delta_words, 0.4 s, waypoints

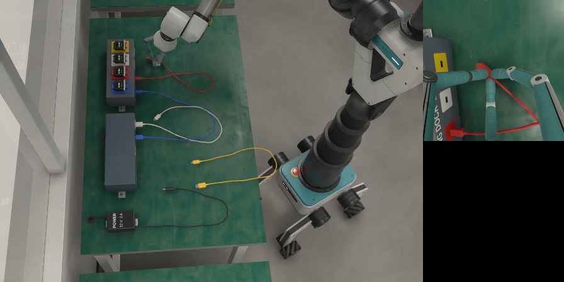R -127 1528 1108, -27 95 15, 83 31 -47, 6, tips 0 -16 196, 6 -2 200, -7 -2 199. Base. Camera 1544, 5 89 45, 100 -6 0

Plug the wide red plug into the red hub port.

R right 1 up 22 near 13 ccw 1 tipleft 1 open 14t500506498i477492490m523493491 B500500500
